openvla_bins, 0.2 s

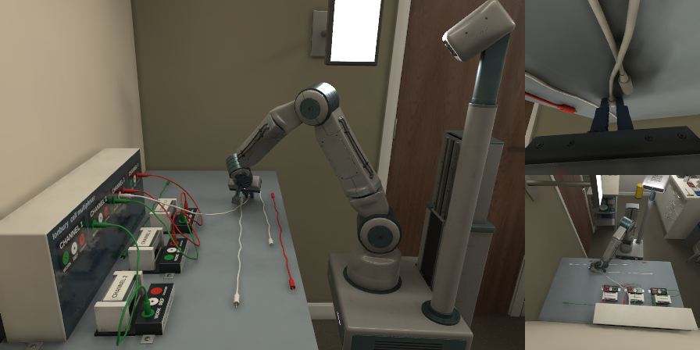R -49 73 1392, 13 45 88, -98 -7 18, 11. Base. Camera 530, 2 -95 -32

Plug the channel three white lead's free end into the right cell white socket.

128 128 128 128 128 128 0 128 128 128
